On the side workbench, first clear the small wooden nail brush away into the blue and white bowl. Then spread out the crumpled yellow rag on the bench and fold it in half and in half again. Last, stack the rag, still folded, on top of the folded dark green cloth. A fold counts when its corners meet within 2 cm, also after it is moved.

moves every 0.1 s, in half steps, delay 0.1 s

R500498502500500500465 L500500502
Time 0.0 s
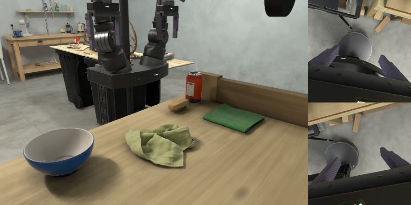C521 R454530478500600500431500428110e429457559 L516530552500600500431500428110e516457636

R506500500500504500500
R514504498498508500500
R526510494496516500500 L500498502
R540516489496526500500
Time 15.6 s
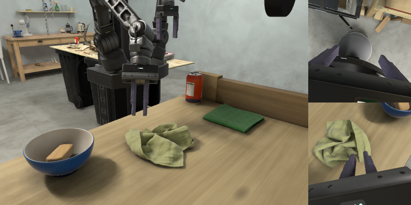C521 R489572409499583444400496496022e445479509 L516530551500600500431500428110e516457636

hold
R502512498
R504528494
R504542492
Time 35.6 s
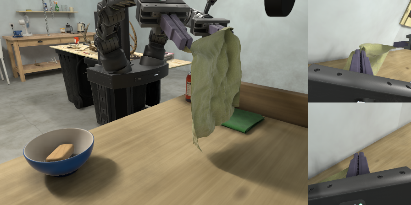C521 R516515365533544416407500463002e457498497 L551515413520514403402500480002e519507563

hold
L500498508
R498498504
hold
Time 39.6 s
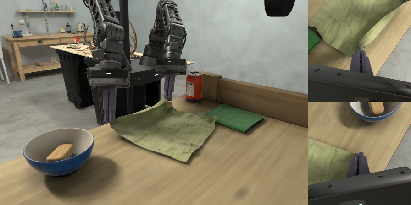C521 R466576404501588452400503504002e439479508 L511577451488586450405504529002e515495568

R465532533516508502500 L465532535522510498500
R474522526510506502500 L474524528516508500500
R482514516506506502500 L484514520510506500500
R494506510 L492506512506504500500
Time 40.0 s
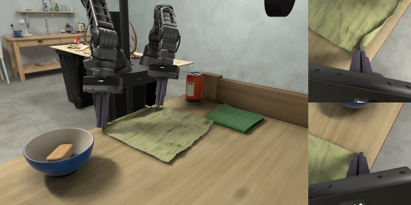C521 R460583410497592461400500510002e438480507 L504583457486592464407500536002e511500565

R498500504502500500500
hold
hold
hold
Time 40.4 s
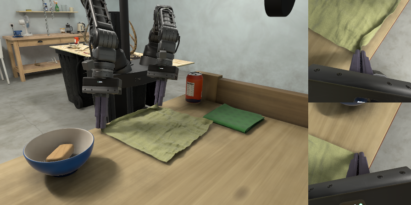C521 R459584410496593463401500510002e437480507 L504584458486593465407500538002e511502564

hold
L500498500
R502496502
hold
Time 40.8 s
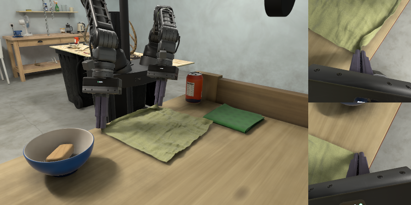C521 R459584410496593463401500510002e437480507 L504584457486593465407500538002e511502564

hold
hold
R498498502500498494500 L498498504496496490500
R498498504500494486500 L498498504494492480500e452478509
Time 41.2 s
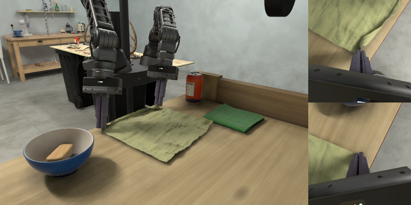C521 R459584410497593463400501510002e438481507 L504584457487593465407501537002e511502564

R496496504500492480500 L498496506492490472500
R496496504500492478500 L500496506489488470500
R498496502500492476500 L502496506489488470500
R498496502500492476500 L502496506489488468500
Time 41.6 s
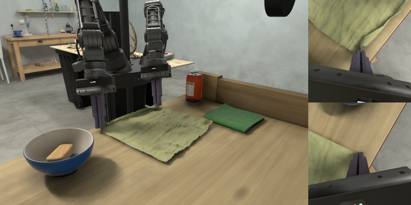C521 R459584410513592463401515504002e431480507 L504584458508591458407522529002e499496567

R498496502498492478500 L500496508489488468500
R498496504498490478500 L500494508489486468500
R498494504500492478500 L500496506492488472500
R496494502500494482500 L498496506492490476500
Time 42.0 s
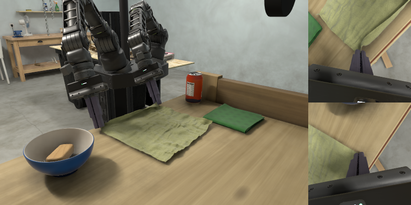C521 R458583410531588464405532498002e422482508 L504583459533582454412545518002e482498570

R500496502500496490500 L500496504
L500496504498498496500
hold
R500498504
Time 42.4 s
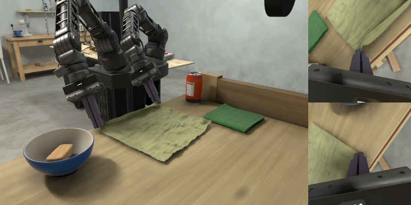C521 R458583410537586465408538496002e417483507 L504583459541578453416552513002e475501571

hold
R498498502500500500517 L500498502500500500517
hold
hold
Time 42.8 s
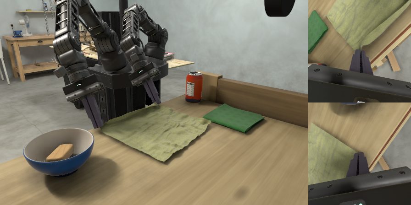C521 R458583410537586465408538496002e417483507 L504583459541578453416552513002e475501571

hold
hold
hold
hold
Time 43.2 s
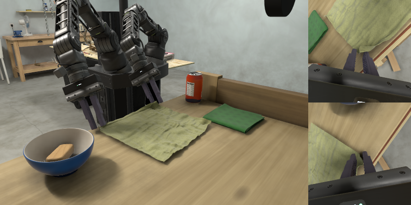C521 R458583410537586465408538496019e417483507 L504583459541578453416552513019e475501571

hold
hold
R498490506 L496492508
R494482510 L494484512
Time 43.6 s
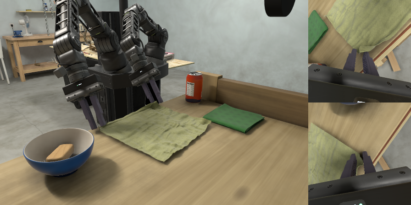C521 R458583410537586465408538496019e417483507 L504583459541578453416552513019e475501571

R492474512498496502500 L490476514498496502500
R492472512496490504500 L490476514498492506500
R494478508494482508500 L492478510496484512500
R498484504492476510500 L498486506494476518500
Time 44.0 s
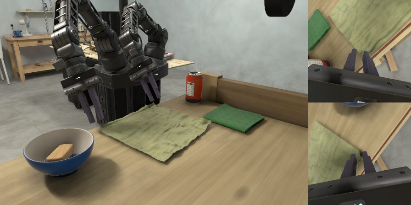C521 R456578412537586465407536490019e417481510 L502578461541579454414550509019e474498573

R502488502492474512500 L502488500494474520500
R504488502492472512500 L502490500494472522500
R504488502490470512500 L502490500494470522500
R502490502490470514500 L502490500494472520500
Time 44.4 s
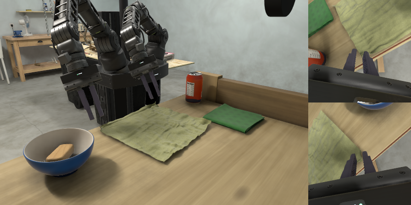C521 R457576412536587467409526469019e417481510 L502576461537583458407535488019e477498572

R504490502490472514500 L500490500492472522500
R504490502490472512500 L502490500492472522500
R504488500490470512500 L502490500494472522500
R502490500490472514500 L502490500494472522500
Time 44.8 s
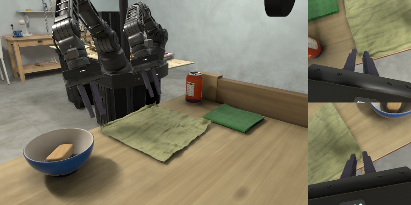C521 R457574412534589469416514447019e417481510 L502574460531587461408518466019e480499570

R504490502490472514500 L500490498492472520500
R502490502492474512500 L500490500494474518500
R500492502494482508500 L500492502496482514500
R502494502496488504500 L500496500496488510500
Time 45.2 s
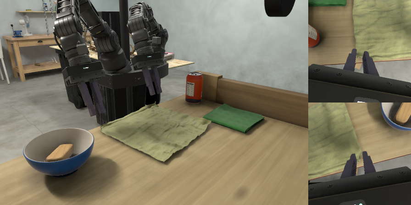C521 R458572411532590470428502431019e418481510 L502572459526590464415503447019e484499568

R500494502498494502500
L502498504
R500498504
hold
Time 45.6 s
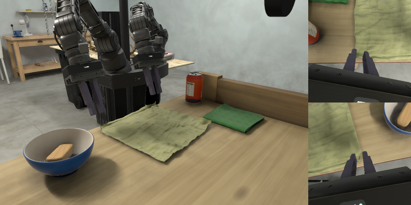C521 R458572411532590470431500428019e418481509 L502572459524590464417500444019e485499568

hold
hold
R500500504500506502504 L500500502500508500506
R500502504502512502500 L500502502502516500500
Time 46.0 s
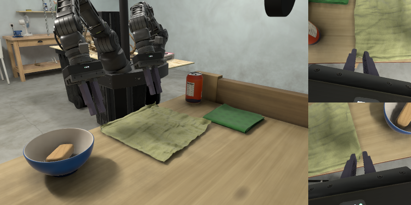C521 R458572411531590470430500429019e418481509 L502572459524590463416500445019e485499568

R502502504504516502500 L500502504504526500500
R500504504506522504500 L498504504504532502500
R500506504508524504500 L498504502502536502500
R500506504508524504500 L500504502502536500500
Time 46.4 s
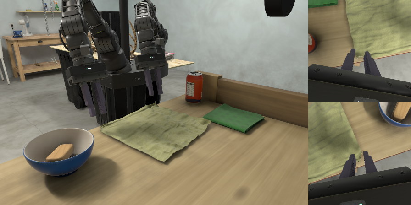C521 R458573412525592469421501439023e420480509 L502573459516591462407501463025e488496569

R500504506506526504500 L498506504504536500500
R500504506506526504500 L498506504504536502500
R500506506506524504500 L500504504504536502500
R500506506508524504500 L500504504504536500500
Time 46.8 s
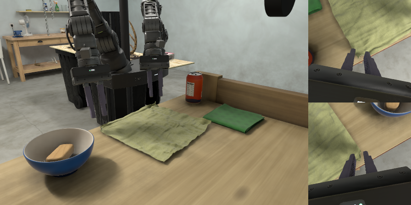C521 R458575412517594470410502456023e424480509 L502575459505592461400501491025e495494569

R500506506508524504500 L500506504504536500500
R500506506506524506500 L500506504504534502500
R500506506506524506500 L500506506504534502500
R500506506506522504500 L500506506504534500500
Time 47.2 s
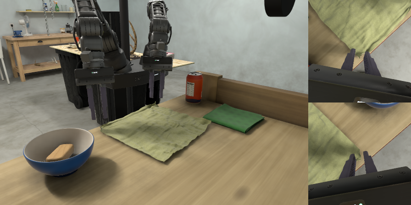C521 R458577413508596473404501473023e428481507 L502577459494593465402501518025e503496567

R500512506504516502500 L498512504502524500500
R500518506504510502500 L498520504502514500500
R500524504 L500526504
R500526502e496516488 L500526504e496514494
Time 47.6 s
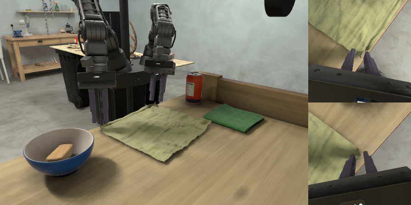C521 R458581413503597477401500484023e431483505 L502581460489594468406500534025e507499565

R500520502 L500520504e494510496
R500514504 L498514504e498508496
R500506504 Le500506498
hold
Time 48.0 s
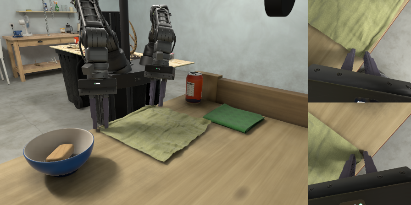C521 R458585413503597477401500484023e431485503 L502585460489594468406500534025e506501564

L500498502
hold
hold
R500498502498500500477 L500498504498500500475
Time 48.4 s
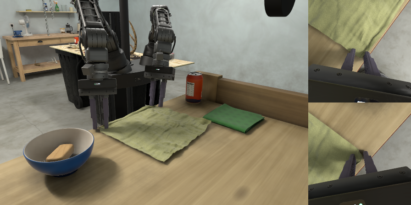C521 R458585413503597477401500484023e431485503 L502585460489594468406500534025e506501564

hold
hold
hold
hold
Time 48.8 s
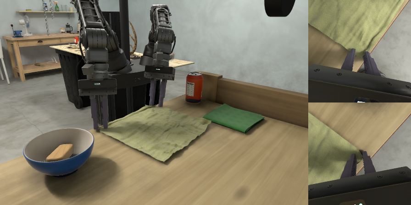C521 R458586413503597476401499484014e431485503 L502585460489594467406500534023e506501564

hold
hold
hold
hold
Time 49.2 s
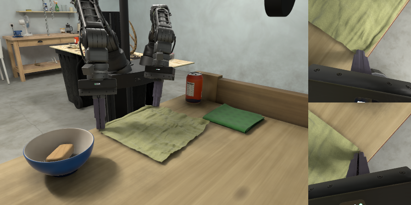C521 R458586413503597476401499484002e431485503 L502585460489594468406500534000e506501564

hold
hold
hold
L500490504
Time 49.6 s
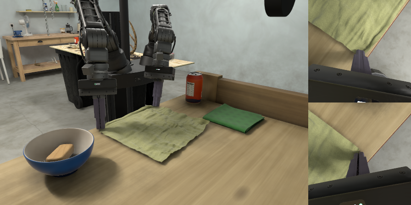C521 R458586413503597476401499484002e431485503 L502585460489594468406500534000e506501564

L500482502500500500526
L500482500
L498486496
L498492494
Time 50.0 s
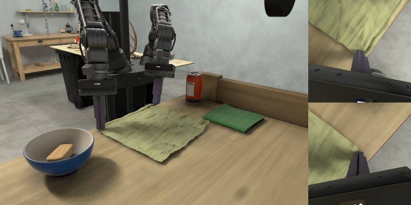C521 R458586413503597476401499484002e431485503 L502582459489594468406500534000e506500565

L496494496
L498496498
hold
hold
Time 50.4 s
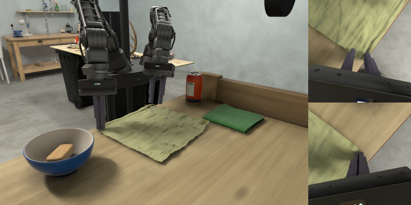C521 R458586413503597476401499484002e431485503 L501582458489594468406500534026e506503564

hold
hold
hold
L494498506502506498503
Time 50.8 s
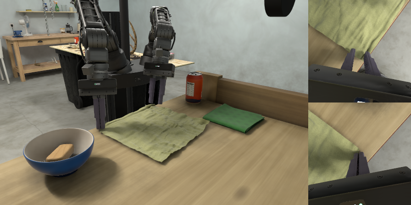C521 R458586413503597476401499484002e431485503 L501582458489594468406500534026e506503563

L490498508502512498500
L488504508502514496500
L490508508504512496500
L494512506
